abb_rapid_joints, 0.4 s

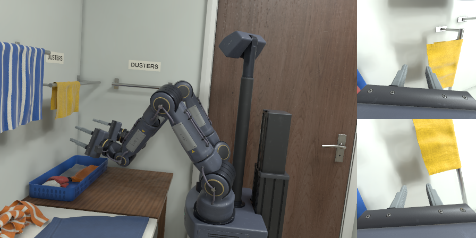R joints -35 41 -34 111 -4 -69 -77, 637 -113 280, 95 19 26, -22 -20 95, 45. L joints -14 38 -1 111 0 -70 57, 637 93 279, 95 -13 27, -29 -19 94, 42. Torso joints 420. Base. Camera 131 1373 552, 8 -99 -13, -99 -9 8
T_ROB_R: MoveAbsJ [-35.0,40.7,-34.4,111.1,-4.0,-69.2,-76.9], vmax, fine, tool0;
T_ROB_R: g_MoveTo 44.7;
T_ROB_L: MoveAbsJ [-13.9,37.9,-1.1,110.5,0.4,-70.3,57.2], vmax, fine, tool0;
T_ROB_L: g_MoveTo 42.4;
Set_torso [420.0];
Set_base [0.0,0.0,0.0];

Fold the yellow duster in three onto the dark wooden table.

T_ROB_R: MoveAbsJ [-37.7,48.0,-34.1,104.5,7.9,-78.9,-86.5], vmax, fine, tool0;
T_ROB_L: MoveAbsJ [-11.8,42.5,0.3,104.8,-1.3,-81.3,62.2], vmax, fine, tool0;
Set_base [-0.1,-0.1,0.0];
